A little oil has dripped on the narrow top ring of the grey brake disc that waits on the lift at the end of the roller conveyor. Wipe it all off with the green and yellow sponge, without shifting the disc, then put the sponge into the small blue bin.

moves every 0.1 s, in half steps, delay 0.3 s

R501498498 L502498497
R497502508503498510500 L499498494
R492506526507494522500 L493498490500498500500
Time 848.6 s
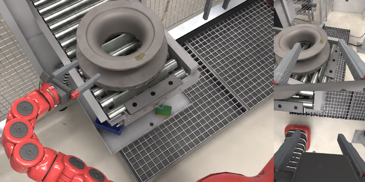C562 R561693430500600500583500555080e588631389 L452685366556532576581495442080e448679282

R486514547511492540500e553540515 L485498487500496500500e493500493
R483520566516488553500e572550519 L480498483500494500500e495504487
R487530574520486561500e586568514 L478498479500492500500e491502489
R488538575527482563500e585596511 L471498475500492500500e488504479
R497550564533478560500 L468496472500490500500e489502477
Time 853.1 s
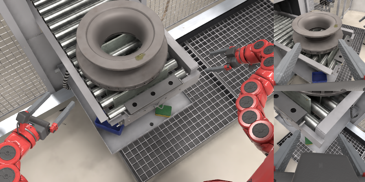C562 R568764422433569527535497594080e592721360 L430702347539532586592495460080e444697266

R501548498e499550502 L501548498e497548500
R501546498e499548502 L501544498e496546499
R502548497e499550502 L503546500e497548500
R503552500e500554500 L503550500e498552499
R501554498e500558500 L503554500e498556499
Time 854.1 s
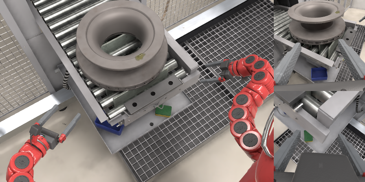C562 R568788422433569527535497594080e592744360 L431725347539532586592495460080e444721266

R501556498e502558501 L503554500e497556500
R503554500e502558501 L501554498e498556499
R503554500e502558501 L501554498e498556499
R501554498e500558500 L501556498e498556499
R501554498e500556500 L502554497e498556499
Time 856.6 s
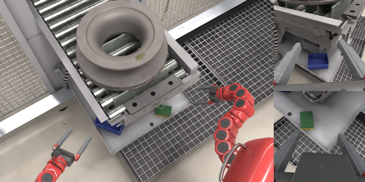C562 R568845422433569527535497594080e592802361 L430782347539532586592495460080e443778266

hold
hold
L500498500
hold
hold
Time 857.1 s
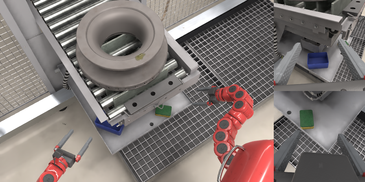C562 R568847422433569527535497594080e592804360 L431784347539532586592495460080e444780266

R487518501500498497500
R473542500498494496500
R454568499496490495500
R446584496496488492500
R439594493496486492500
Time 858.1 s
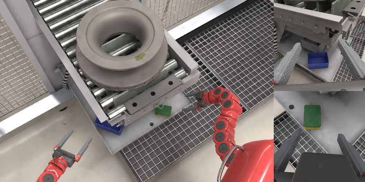C562 R553869421434574516523500597080e591812362 L431784347539532586592495460080e443780266

R476538493
hold
hold
hold
hold
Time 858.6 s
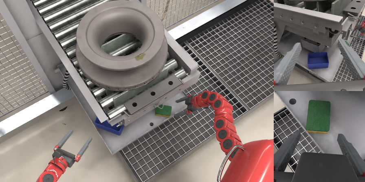C562 R545881420436576511517500599080e592814365 L431784348539532586592495460080e443780266

R480508503
R461516507
R444528507500498500500
R444534507 L501498498
R447538506
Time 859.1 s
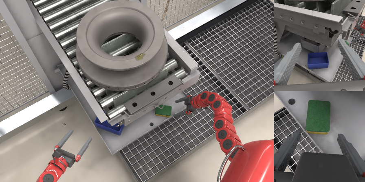C562 R542883421436576511517500599080e593814366 L431784347539532586592495460080e443780266

R451538507
R456534510
R460530508
R474518509
hold
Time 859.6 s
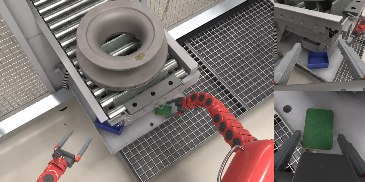C562 R530891422436576510516500599080e591813375 L431784347539532586592495460080e443780266

hold
hold
hold
R501496498500502500460
hold
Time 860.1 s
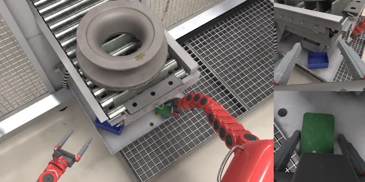C562 R527894423436576511517500599080e587814377 L431784347539532586592495460080e444780266

hold
hold
R501498498
R501498498500500500496
R502496497
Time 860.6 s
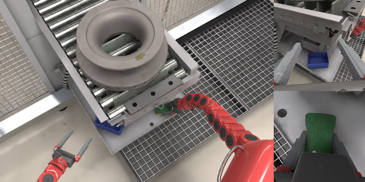C562 R527893423436576512517500598043e587813377 L430784347539532586592495460080e443780266

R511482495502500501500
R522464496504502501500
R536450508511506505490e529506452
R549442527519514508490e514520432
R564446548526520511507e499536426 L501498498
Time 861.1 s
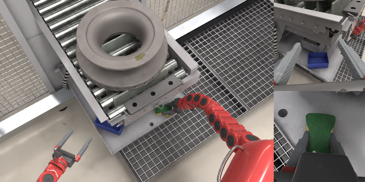C562 R528892423436576512518499598040e589813376 L431784348539532586592495460080e443780266

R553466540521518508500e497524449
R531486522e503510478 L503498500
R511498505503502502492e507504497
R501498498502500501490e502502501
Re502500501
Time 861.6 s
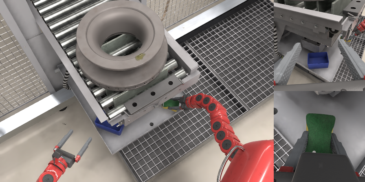C562 R538883430435570529528487595050e590817364 L430784347539532586592495460080e443780266

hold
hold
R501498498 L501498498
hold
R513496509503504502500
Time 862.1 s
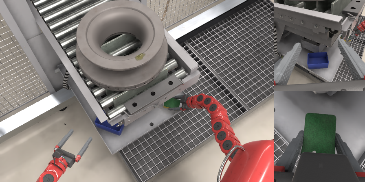C562 R538883430435570529528486595062e590817363 L431784347539532586592495460080e443780266

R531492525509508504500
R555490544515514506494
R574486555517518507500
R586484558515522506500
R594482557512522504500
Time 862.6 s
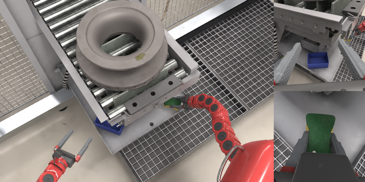C562 R542882433435568534532483593042e592818363 L431784347539532586592495460080e443780266

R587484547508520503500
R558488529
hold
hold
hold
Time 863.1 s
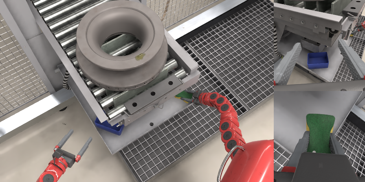C562 R559879443439563548544477587040e600819363 L431784347539532586592495460080e443780266

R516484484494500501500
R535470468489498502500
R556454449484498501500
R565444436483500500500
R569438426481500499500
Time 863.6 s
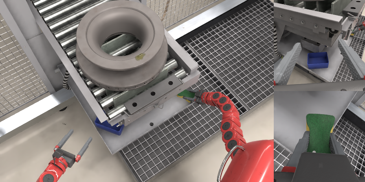C562 R563877442439563547546480587040e600820362 L431784347539532586592495460080e443780266

R570436422480502498500
R565436421482500497500
R560436425485500497500
R547446440490500497500
R533464457492500497500e493470500
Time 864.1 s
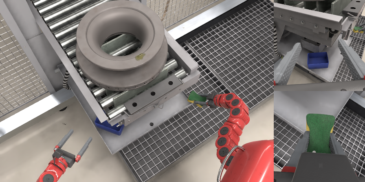C562 R576866428440569541547489588040e597818356 L431784347539532586592495460080e443780266

R522476469494500498500e474442513
R515480479e467430519
R509484484e480444518
hold
hold
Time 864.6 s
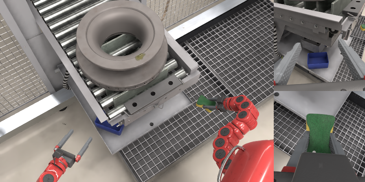C562 R584857417442573537548493587040e593809354 L431784347539532586592495460080e443780266

hold
hold
hold
hold
R503498500
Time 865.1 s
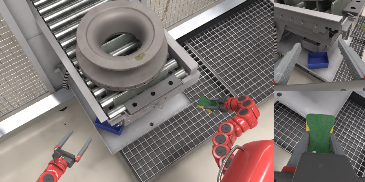C562 R585856416442573536547494588040e592805355 L431784347539532586592495460080e443780266

hold
hold
hold
R500496500 L501496498
R500492500 L501490498
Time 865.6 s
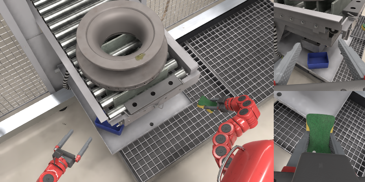C562 R585856416442573536547494588040e592805355 L431784347539532586592495460080e443780266

R500484500e502486504 L501482498e498486499
R501474498e503476502 L503474500e500476500
R503464500e503464502 L503464500e500466500
R503458500e502458501 L503458500e500458500
R501450498e502452501 L501448498e497450500
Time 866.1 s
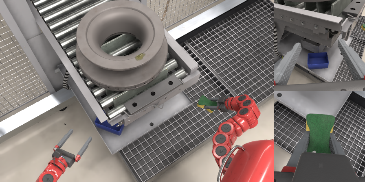C562 R585854416442573536547494588040e592803356 L431782347539532586592495460080e443778266

R501442498e502446501 L501440498e497444500
R501432498e500440503 L501432498e496438499
R500432500e500440503 L501432498e497436498
R500434500e500440503 L501434498e497438498
R500438500e500442503 L501438498e498440499
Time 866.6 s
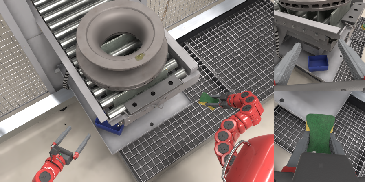C562 R585844416442573536547494588040e592793356 L431772347539532586592495460080e443768266

R501440498e502444501 L503440500e500442500
R501442498e502444501 L503442500e500444500
R501442498e502444501 L503442500e500444500
R501442498e502444501 L501442498e498444499
R501442498e502444501 L501440498e498442499
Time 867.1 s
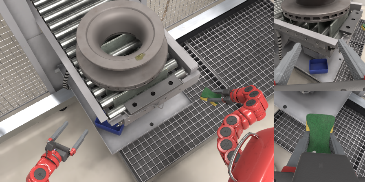C562 R585831416442573536547494588040e592780356 L431759347539532586592495460080e443755266

R501440498e502444501 L501438498e498442499
R501442498e502444501 L503442500e499444502
R501442498e502444501 L503442500e500444500
R500440500e500442503 L503440500e498442499
R502442501e500444503 L501440498e498442499
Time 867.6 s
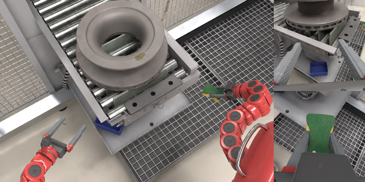C562 R585820416442573536547494588040e592771356 L431748347539532586592495460080e443745265

R503444500e502446501 L502444497e498446499
R501444498e502446501 L502444497e498446499
R501442498e502446501 L503442500e498444499
R501442498e502446501 L503442500e497444500
R501442498e502446501 L503442500e497444500
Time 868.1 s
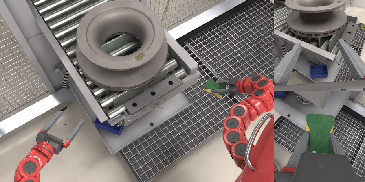C562 R585808417442573536547494588040e592759356 L431736347539532586592495460080e443733265

R501442498e502444501 L501442498e497444500
R501442498e502444501 L501440498e497442500
R501440498e500442503 L501438498e498440499
R501442498e500444503 L503440500e498442499
R501446498e500448503 L502446497e500448500
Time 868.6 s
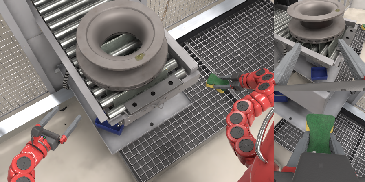C562 R585795416442573536547494588040e592745356 L431723347539532586592495460080e443719266

R501448498e502450501 L502448497e500448500
R503444500e503446502 L503444500e499446502
R502442501e503444502 L503442500e497444500
R503440500e500444503 L503440500e497442500
R501444498e502448501 L502444497e498446499
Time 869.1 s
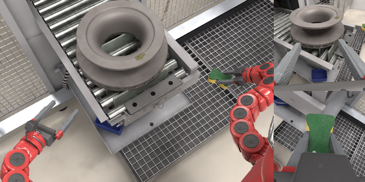C562 R585783416442573536547494588040e592733356 L431711347539532586592495460080e443708265

R501446498e502448501 L501444498e498446499
R501450498e502448501 L501448498e500448500
R501456498e502450501 L503454500e500452503
R501464498e503460500 L503464500e502462501
R501472498e502472501 L504472498e500472500
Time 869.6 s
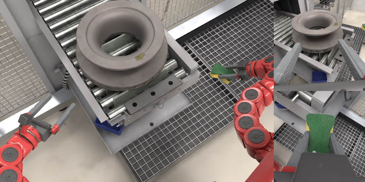C562 R585772417442573536547494588040e592722356 L431700347539532586592495460080e443696266

R501480498e502484501 L501482498e498482499
R501488498 L501488498
hold
hold
hold
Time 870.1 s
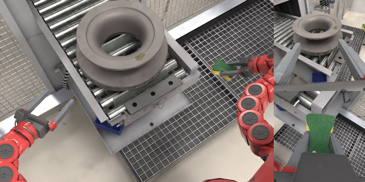C562 R585767417442573536547494588040e592716355 L431695347539532586592495460080e444691266

R476482500499500502500e486500500
R447464502498500503500e466494496
R413446502497500505500e440480492
R396438502e426472490
R382436500498500503500e419468489
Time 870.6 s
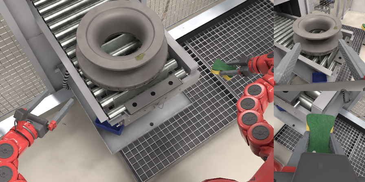C562 R581765417442573536547495588040e590715355 L431695347539532586592495460080e444691266

R378434499498498503500e423472487
R377432497498498503500e424472486
R381430494e429472486
R382426490e427468482
R383426486500498503500e431468483
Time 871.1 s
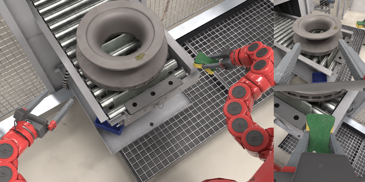C562 R558752417440572534547497588040e574709352 L430695347539532586592495460080e443691266

R383426481e432470479
R385426480500498503500e437472482
R381440482499498502500e438474483
R375456483497496500500e442478486
R370468486497496498500e446486493
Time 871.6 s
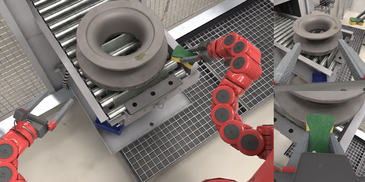C562 R533736415439572533546498589040e560703348 L430695347539532586592495460080e444691266

R374476487495496497500
R390482489495498497500
R413484492497500498500
R447488492498500499500
R476492495500500500500
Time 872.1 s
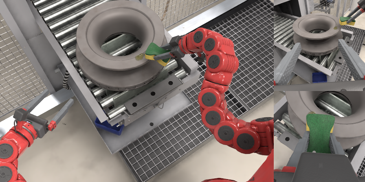C562 R508730412440574529544500590040e550699347 L430695347539532586592495460080e444691266

hold
hold
R504498501
hold
hold
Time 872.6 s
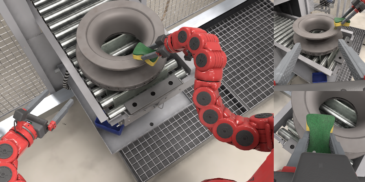C562 R498728411441575528544500590040e545697347 L430695347539532586592495460080e444691266

hold
R485516511e504516518 Le498498499
R470534525500502500500e506528529
R465550532498504499500e510530534 Le500496497
R476548530
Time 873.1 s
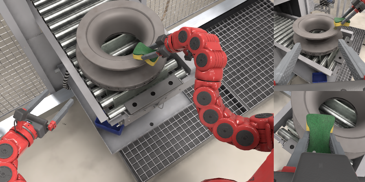C562 R498729412441575529544500590040e545697348 L430695347539532586592495460080e444691266

R482538514
R483526500
R475514487
R463508479
R461506479
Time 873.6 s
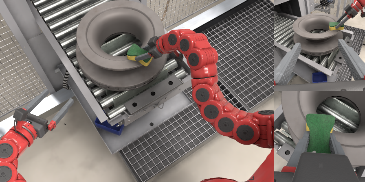C562 R492738416442576529545501589040e547701352 L430695347539532586592495460080e444690265

R467504484
R487504494
R510502503
R536502515
R556502528
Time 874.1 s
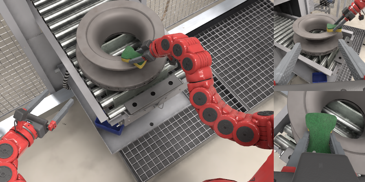C562 R485739413442576529546500589040e544702350 L430695347539532586592495460080e443690265

R567504540
R570504547
R559504544
R545502534 L504498501
R523502516
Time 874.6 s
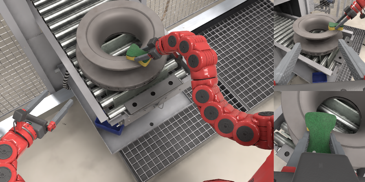C562 R494739418441575529545501589040e549703354 L430695347539532586592495460080e444690265

R504502501
R486504485
R472504473
R455502463
R441502456
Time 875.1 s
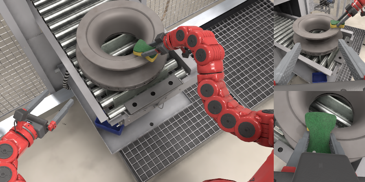C562 R498739421441576529545501589040e551703357 L430695347539532586592495460080e444690265

R432502457 L501498498
R430500460
R437492465
R445482466
R471466462
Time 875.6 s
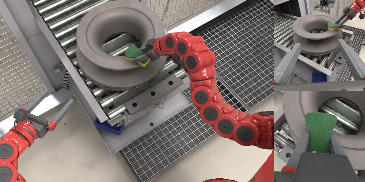C562 R486739414442576529545501589040e544703351 L430695347539532586592495460080e444690265

R494452447503498502500
R509456421505498506500e476504419 Le498498499
R514476397506496509500 L505496496
R513508382503496510500
R515536378503496507500
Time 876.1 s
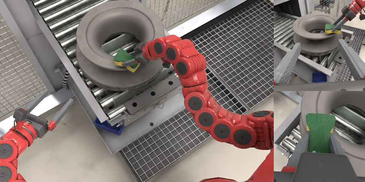C562 R480732404440575530545500590040e538700341 L430695347539532586592495460080e444690265

R516554381501496506500
R516566384
R518568385498496499500 L504498501
R518570385497496498500
R520568385497496498500e538530395
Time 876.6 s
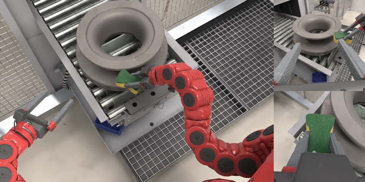C562 R482737382435570529542501591040e538707320 L430695347539532586592495460080e444690265

R520564385495496497500
R521556397495498497500
R517542417495498497500
R513526450 L503496500
R507512476
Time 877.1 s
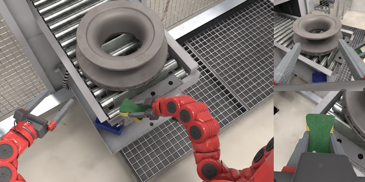C562 R485752358435572526539502592040e545715297 L430695347539532586592495460080e444690265

R503500495498500499500
hold
hold
R503498500
R503494502
